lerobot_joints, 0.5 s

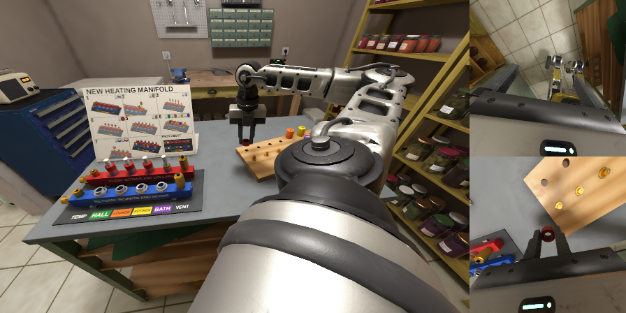R joints 71 109 -68 112 -83 92 67, 266 -508 131, 0 -1 -100, -88 -47 1, 26. L joints -7 128 38 115 136 -95 43, 305 264 318, 0 0 -100, 0 -100 0, 110. Torso joints 383. Base. Head -62 38. Camera 81 -76 428, 37 -69 -62, -88 -47 0
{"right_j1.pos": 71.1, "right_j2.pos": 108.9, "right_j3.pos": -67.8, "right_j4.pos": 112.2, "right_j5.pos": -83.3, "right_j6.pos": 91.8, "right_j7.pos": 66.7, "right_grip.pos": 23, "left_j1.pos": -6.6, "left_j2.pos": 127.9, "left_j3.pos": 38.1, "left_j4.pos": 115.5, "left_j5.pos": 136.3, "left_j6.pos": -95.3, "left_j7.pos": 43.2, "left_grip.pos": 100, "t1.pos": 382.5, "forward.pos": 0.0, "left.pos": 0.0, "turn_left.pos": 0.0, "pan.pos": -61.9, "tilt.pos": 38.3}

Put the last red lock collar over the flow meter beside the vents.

{"right_j1.pos": 70.6, "right_j2.pos": 85.2, "right_j3.pos": -60.1, "right_j4.pos": 108.6, "right_j5.pos": -88.5, "right_j6.pos": 100.7, "right_j7.pos": 85.2, "right_grip.pos": 16, "left_j1.pos": -6.6, "left_j2.pos": 127.9, "left_j3.pos": 38.1, "left_j4.pos": 115.4, "left_j5.pos": 136.3, "left_j6.pos": -95.3, "left_j7.pos": 43.2, "left_grip.pos": 100, "t1.pos": 382.5, "forward.pos": 0.0, "left.pos": 0.0, "turn_left.pos": 0.0, "pan.pos": -61.9, "tilt.pos": 38.3}
